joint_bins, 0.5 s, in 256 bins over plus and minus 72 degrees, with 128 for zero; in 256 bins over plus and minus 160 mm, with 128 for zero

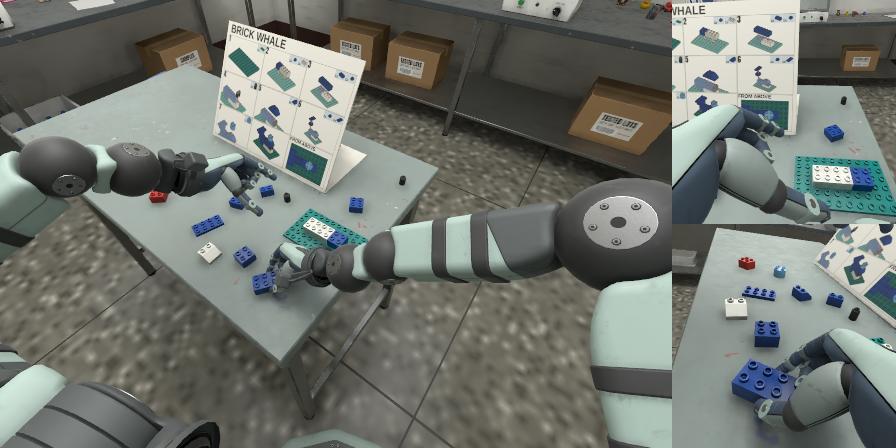R joints 116 -9 52 100 3 13 -1, 374 237 819, -36 51 -78, 82 57 0, 17, tips 12 18 104, 13 59 105, 5 37 57, -8 34 51. L joints 165 90 34 123 49 -6 -23, 466 273 951, 13 -70 -70, -98 -19 0, 53, tips 12 5 104, 13 -84 105, 5 -37 62, -9 -34 55. Torso joints 602. Base. Camera 127 27 1332, 62 20 -76, 32 -95 0

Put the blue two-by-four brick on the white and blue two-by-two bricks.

141 134 134 138 156 144 167 7 128 128 128 128 128 128 128 128 128 128 128 128 128 128 128 128 128 128 128 166 128 128 128 128 128 128 128 128 128 128 128 128 128 128 128 128
